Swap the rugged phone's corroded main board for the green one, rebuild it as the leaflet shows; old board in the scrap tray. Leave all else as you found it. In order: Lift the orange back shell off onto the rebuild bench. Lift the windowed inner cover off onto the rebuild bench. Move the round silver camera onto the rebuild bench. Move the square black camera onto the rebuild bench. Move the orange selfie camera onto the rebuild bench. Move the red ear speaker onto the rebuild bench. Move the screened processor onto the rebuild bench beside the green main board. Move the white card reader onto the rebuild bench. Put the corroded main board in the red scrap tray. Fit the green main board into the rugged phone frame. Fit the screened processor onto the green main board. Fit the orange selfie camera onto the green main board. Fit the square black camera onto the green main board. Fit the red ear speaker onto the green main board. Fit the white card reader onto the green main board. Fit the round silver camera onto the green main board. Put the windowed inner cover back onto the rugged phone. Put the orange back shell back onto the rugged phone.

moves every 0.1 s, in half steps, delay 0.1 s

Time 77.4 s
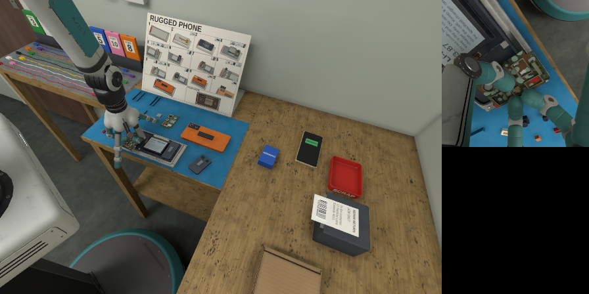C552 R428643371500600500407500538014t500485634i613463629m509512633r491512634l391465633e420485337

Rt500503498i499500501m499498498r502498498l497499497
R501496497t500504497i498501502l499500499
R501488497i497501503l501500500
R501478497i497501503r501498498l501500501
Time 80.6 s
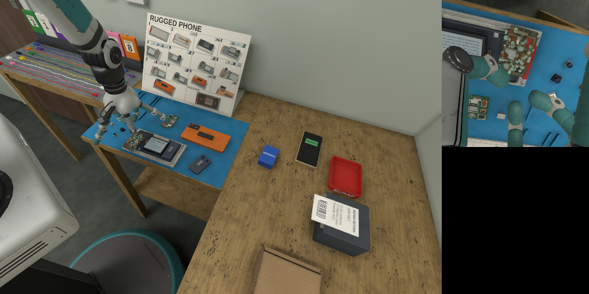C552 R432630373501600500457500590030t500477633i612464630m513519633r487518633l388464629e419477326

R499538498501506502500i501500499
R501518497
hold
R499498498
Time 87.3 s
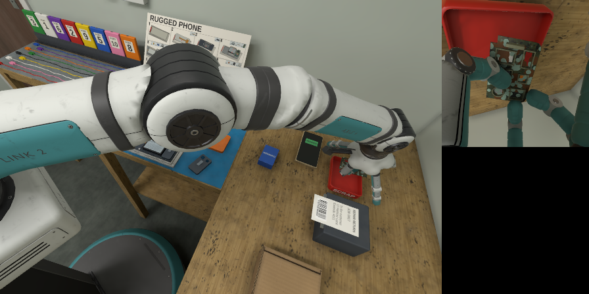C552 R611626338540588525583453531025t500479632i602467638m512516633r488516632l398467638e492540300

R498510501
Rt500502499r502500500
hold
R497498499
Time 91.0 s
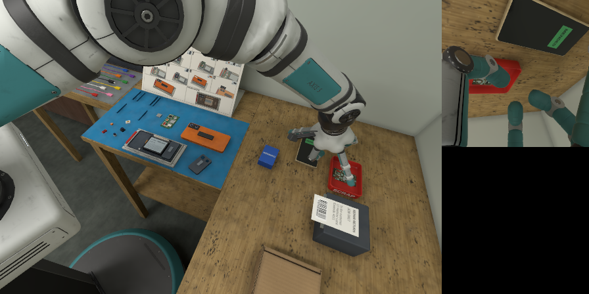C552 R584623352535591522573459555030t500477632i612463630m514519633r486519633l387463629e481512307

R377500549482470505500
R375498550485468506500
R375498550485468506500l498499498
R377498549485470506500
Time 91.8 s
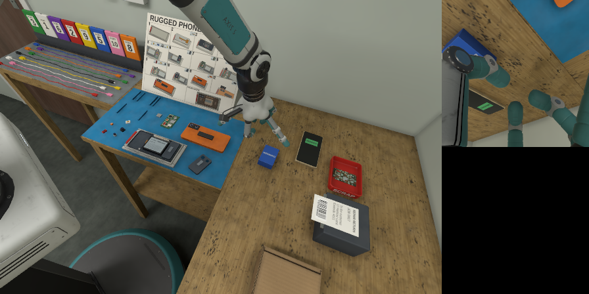C552 R531623373521597513541479589030t500477632i612463629m514519633r486519633l387463629e459492320

R379498548489468508500
R377498549489466508500
R377498549490466507500
R379498548491468509500
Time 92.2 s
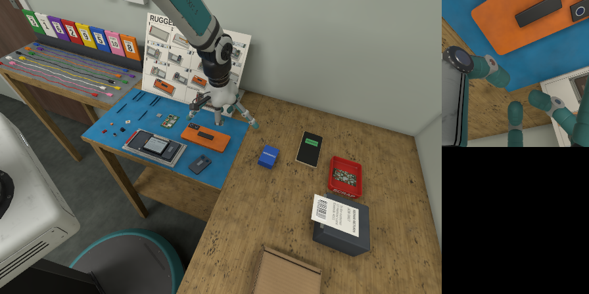C552 R505623384514599508519489598030t500477632i612463629m514519633r486519633l387463629e448488326

R379500548491468509500
R381500549491468509500
R382506547494468510500
R394524540494472510500
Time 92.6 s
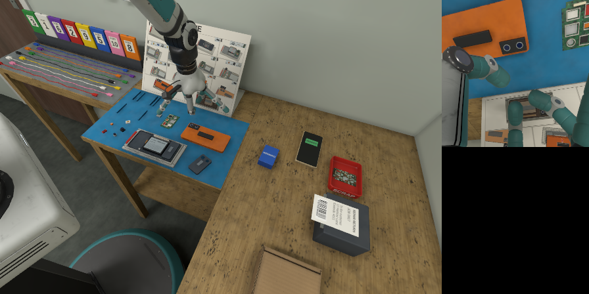C552 R479623395507600504496497600030t500477632i612463629m514519633r486519633l387463629e438487332

R411546533496476509500
R440566523497484506500
R466574513499490503500
R485560506501496502500
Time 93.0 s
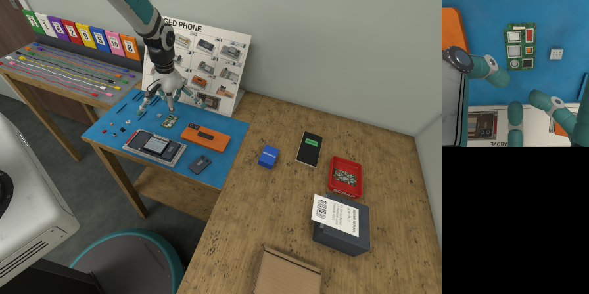C552 R461630403501600501479500598030t500477632i613463629m514519633r486519633l387463629e433493341

R495538498
R498516496
hold
hold
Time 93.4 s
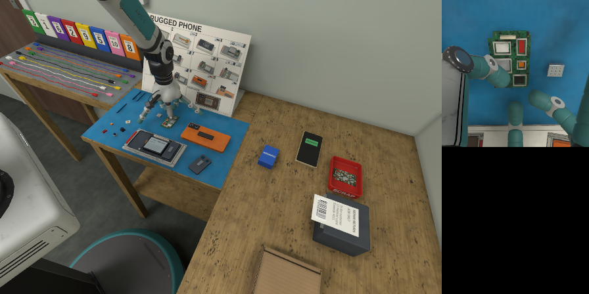C552 R457642404500600500477500597030t500477632i612463629m514519633r486519633l387463629e434499346

hold
R501504497
R501514497500498500500
R501520497
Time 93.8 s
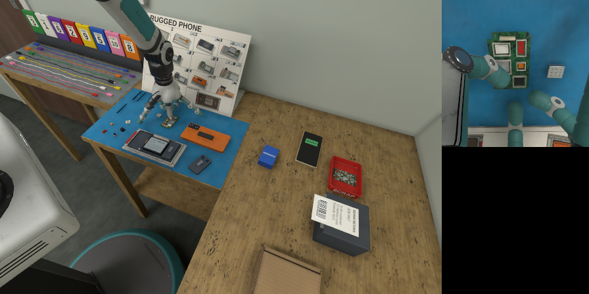C552 R457643404500600500477500597030t500477632i612463629m514519633r486519633l387463629e434499346

R502520499
R501514497
R500510496
R501504497
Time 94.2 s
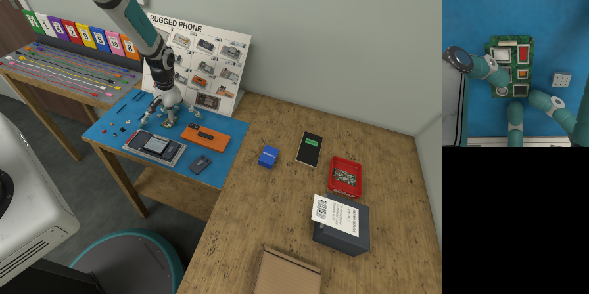C552 R458647404500600500476500597030t500477632i612463629m514519633r486519633l387463629e434502348

hold
Rt500499501m500501500
hold
Rt500501501m499499500r501499500
Rt500504500m497496500r503496500
Rt500505500
Rt500505500m501500500r503496500
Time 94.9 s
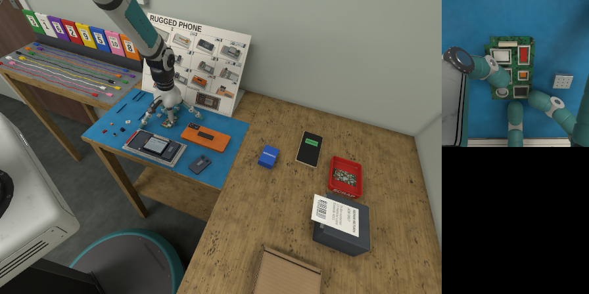C552 R458648404500600500476500597028t500478632i612463629m513518633r487518633l387463629e435502348

Rt500499500m501501500r503496500
R499500498r503496500
Rt500501499m499499499r500500499
Rt500504498i498501502m498498499r500500499l503501503
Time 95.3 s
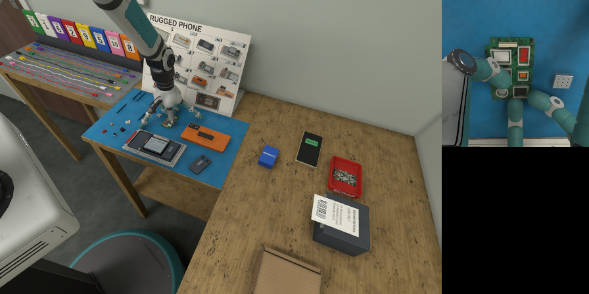C552 R458647404500600500476500597024t500479633i612463629m513518633r490514633l387463629e435502348

Ri495502504l505501504
R501492497i494502505l506502505
R501482497t500503499i494502505m499497499
R501472497i495502504m499497498l506502504
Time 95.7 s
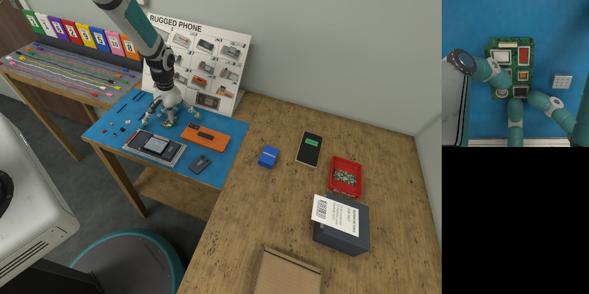C552 R458647404500600500476500597024t500480633i608465633m513518633r490514632l391465633e435502348

R499468498i495501504r501498499l505502504
R499478498
hold
R501498497
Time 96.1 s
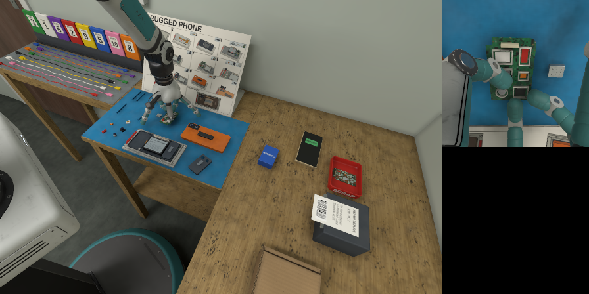C552 R458642404500600500476500597023t500481633i603466637m513517633r489515633l397467637e434499346

hold
R500496496
R496486493
R491476487
R474476464
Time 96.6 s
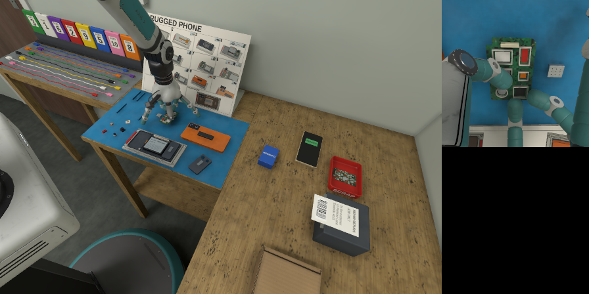C552 R457641404500600500476500597023t500481633i602466638m513517633r489515633l398467638e433498345

R454482438498498501500
R438488417500496500500
R430496406501496502500m498499499l501500501
R432502409501496502500
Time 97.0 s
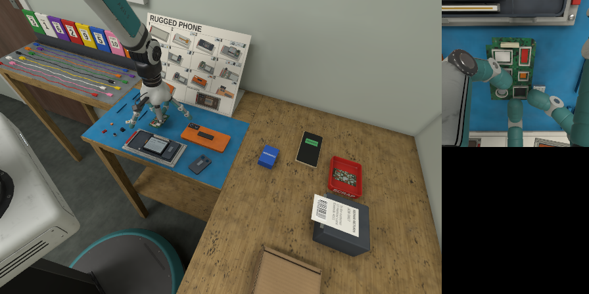C552 R449637393500600500475500597023t500481633i602466638m513517633r489515633l398467638e429490339

R444508423498496501500
R465514451
R482518475l499500499
R494514489
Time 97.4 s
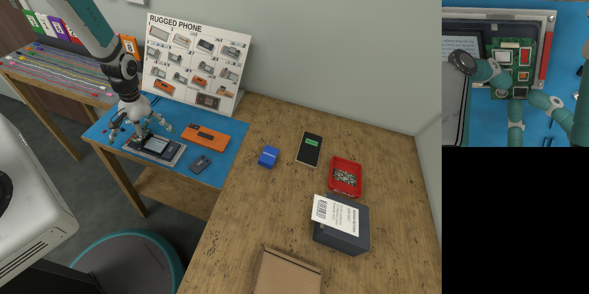C552 R437639377500600500472500596023t500481633i602466638m513517633r489515633l398467638e424485335

hold
Rl501500500
hold
hold
R501502497
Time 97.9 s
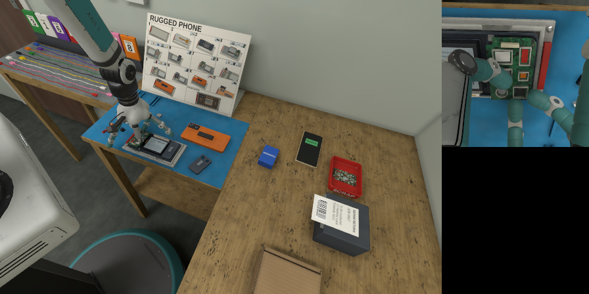C552 R436641376500600500472500596023t500481633i602466638m513517633r489515633l399467638e424485337

R501508497
R501512497502498499500
R499510498
hold
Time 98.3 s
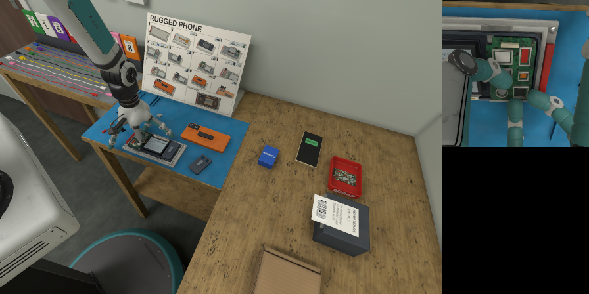C552 R436643376500600500471500596023t500481633i602466638m513517633r489515633l399467638e424487338

R497500499
hold
hold
hold
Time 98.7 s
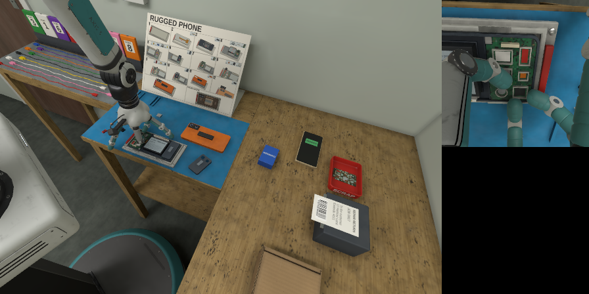C552 R436644376500600500471500596023t500481633i602466638m513517632r489514633l399467638e424487338

Rt500501499m499500500r501499500
Rt500500499m500499500r500499500
Rt500499500m500501500r500501500
Rt500499500m501501500r499501500
Rt500498500m501502500r499502500
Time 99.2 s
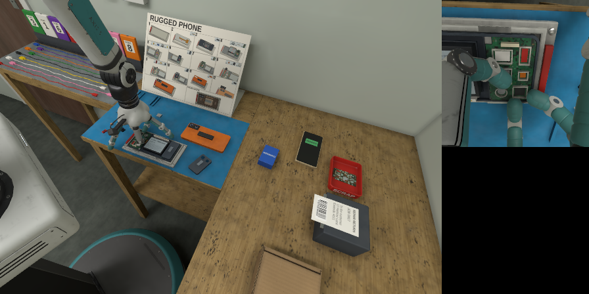C552 R436644376500600500471500596023t500480633i602466638m513517632r489514632l399467638e424487338

hold
R501494497m501502500
R501486497m501501500r499502500
R499476498i503499497l496499497
R498468496i507498495m499499500l493498495
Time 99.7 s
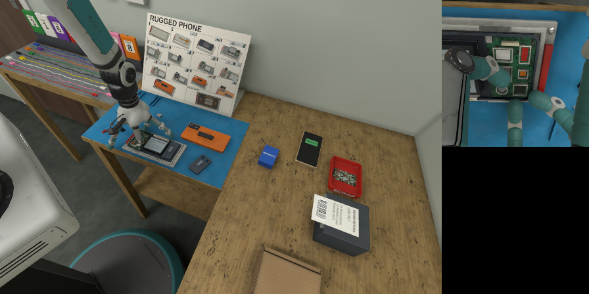C552 R436643376500600500471500596027t500478633i602466638m514519632r488516632l399467638e424486337

R500472496i508498493l491497493
R501486497i507498494l492497494
Ri504499497
Rl497499497
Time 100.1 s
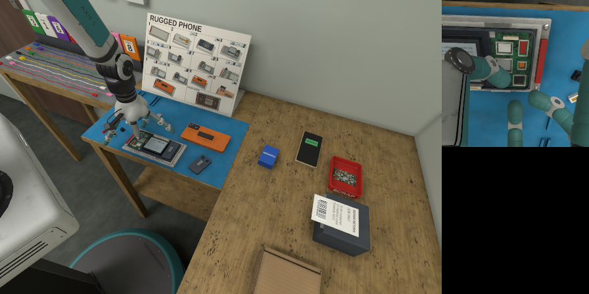C552 R436638376500600500471500596028t500478633i609465633m513518632r487517632l392465633e423483334

hold
R501498502500504500500t500503499m498498500r502498500l499500499
R504498512500510500500t500504498m498498499r502498499l500500501
R511498530500520500500t500501500i501500499m500499500r501500500l499500500
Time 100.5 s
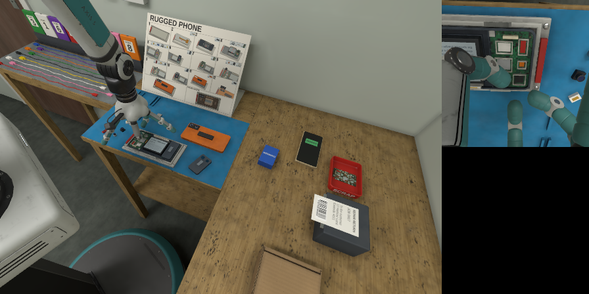C552 R436638377500600500472500596027t500479633i612464630m513518632r487517632l388464629e423483334

R519498553500534500500t500501499m499499499r501499499
R524500571500546500500t500505497i496501503m497496497r503496497l502501502
R526500584500554500500t500501500i500499500m499500500r500499500l500500499
R526502584500556500500t500503499i498501502m498497499r502497499l502500501
